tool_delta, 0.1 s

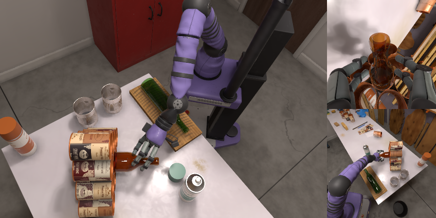R -2 882 310, -50 60 -63, 3 -71 -71, 63, tips 19 -40 146, 18 40 146, -18 40 146, -18 -40 146. Camera 1000, 9 85 51, 99 -10 0

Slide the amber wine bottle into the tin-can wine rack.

R504499499500500500479t500512500i500488500m500488500r500512500
